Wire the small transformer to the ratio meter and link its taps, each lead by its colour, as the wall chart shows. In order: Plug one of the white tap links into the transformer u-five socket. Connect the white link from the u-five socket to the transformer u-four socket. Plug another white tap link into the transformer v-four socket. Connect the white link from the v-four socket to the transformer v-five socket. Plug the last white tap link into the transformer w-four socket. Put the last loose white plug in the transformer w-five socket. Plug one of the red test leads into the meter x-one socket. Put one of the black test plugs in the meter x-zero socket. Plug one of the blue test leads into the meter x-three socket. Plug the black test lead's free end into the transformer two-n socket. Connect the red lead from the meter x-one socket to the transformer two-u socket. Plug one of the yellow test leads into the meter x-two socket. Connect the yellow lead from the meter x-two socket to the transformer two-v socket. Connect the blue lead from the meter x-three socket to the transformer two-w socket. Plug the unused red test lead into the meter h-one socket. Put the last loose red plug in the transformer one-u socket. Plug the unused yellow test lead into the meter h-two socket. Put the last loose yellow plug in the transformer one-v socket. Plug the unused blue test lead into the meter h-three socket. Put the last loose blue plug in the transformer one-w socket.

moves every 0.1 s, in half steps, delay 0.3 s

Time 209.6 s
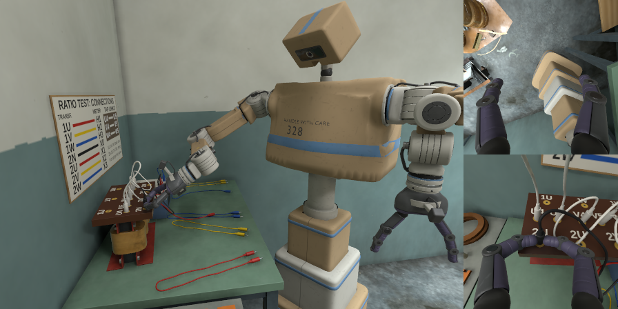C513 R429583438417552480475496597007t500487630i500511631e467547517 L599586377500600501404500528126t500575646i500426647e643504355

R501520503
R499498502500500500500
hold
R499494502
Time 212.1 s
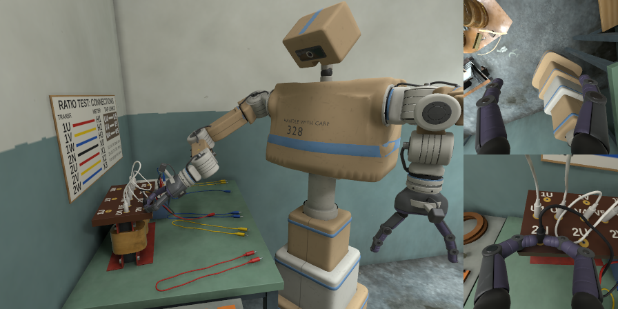C513 R429585438417552480475496597007t500487630i500511631e467547517 L598586377500600501404500528126t500575646i500426647e643504355

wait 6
R501498503
Rt500511492i500482487
Rt500500498i500498495
Rt500492500i500509499
Rt500491500i500511500
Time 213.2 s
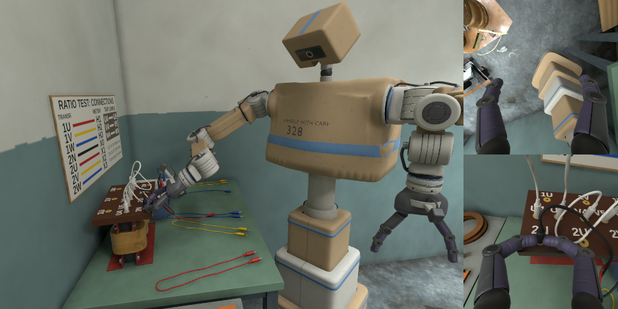C513 R429585438417552480475496597007t500487630i500511631e467547517 L598586377500600501404500528126t500575646i500426647e643504355

Rt500492501i500511502
Rt500495501i500505501
Ri500501500
hold
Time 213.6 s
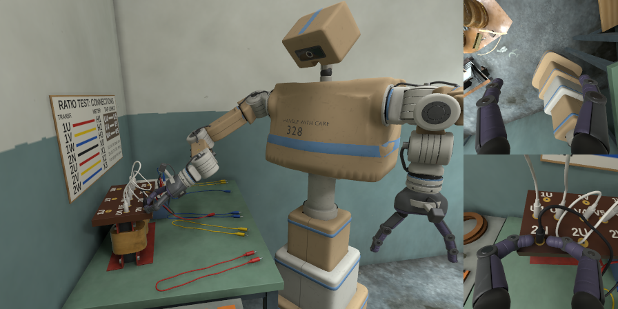C513 R429585439417551480475496597021t500480630i500518630e466547517 L598586377500600501404500528126t500575646i500426647e643504355

Rt500499500
R503496502
R505494503
R509490504t500501500
R517480507t500502500
R526466508e495488494
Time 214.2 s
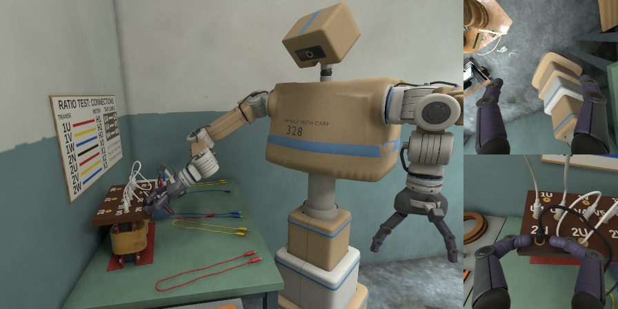C513 R429585439417552480475496597027t500477630i500521631e467547517 L598586377500600501404500528126t500575646i500426647e643504355

R533454508502498501500e491482492
R533450508503496502500e490480493
R530450506508490506500
R524458500514482507500
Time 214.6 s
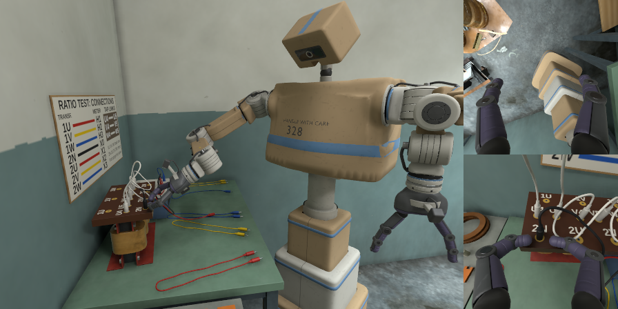C513 R432581439417551480475496597026t500478630i500521631e466545517 L598586377500600501404500528126t500575646i500426647e643504355

R519476494521474512500
R514488490526466515500
R510496490529462518500
R508500488529460518500
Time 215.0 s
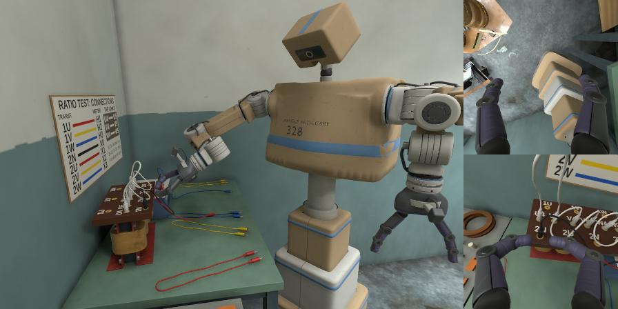C513 R439572440417550476467490594025t500479630i500521631e464541517 L598586377500600501404500528126t500575646i500426647e643504355

R509498487529460518500
R510500490529460518500
R510502492529460518500
R510504492529460518500
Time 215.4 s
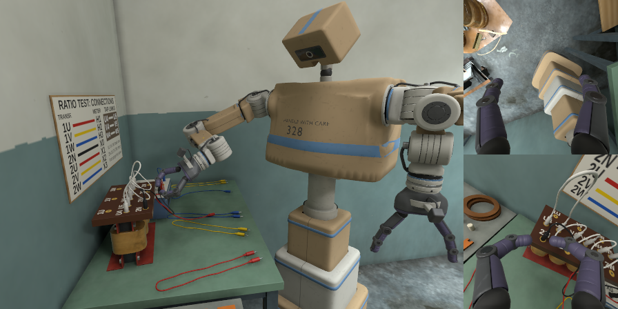C513 R441570437419546464447466577025t500479630i500521630e462539520 L598586377500600501404500528126t500575646i500426647e643504355

R509504497528462519500
R513508499528460519500
R513508502530460520500
R514512505530460520500e491472523
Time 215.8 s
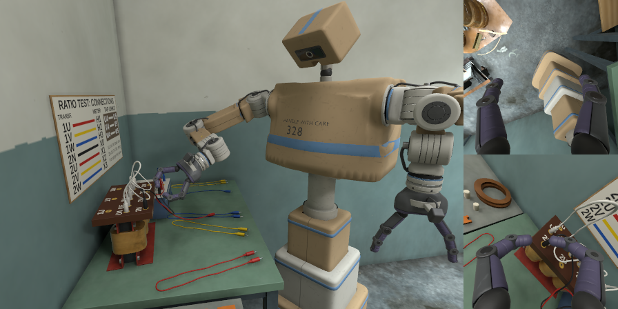C513 R443571434426545450433441546025t500479630i500521630e461537526 L598586377500600501404500528126t500575646i500426647e643504355

R514510505529460522500
R514510505528462519500
R513512506530460520500
R513512509527460521500
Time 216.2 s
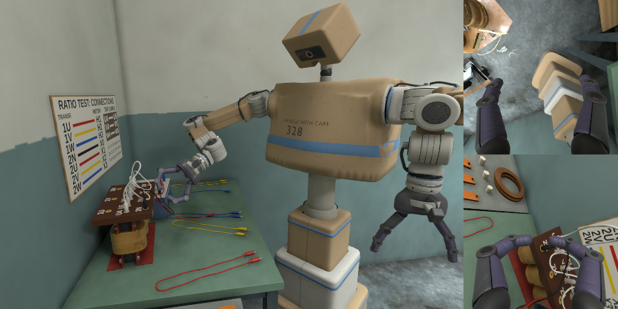C513 R446573433434546440435426516025t500479630i500521630e460533530 L598586377500600501404500528126t500575646i500426647e643504355

R513512509526460523500
R515512510526462523500
R516512511525460524500
R516512511523458523500
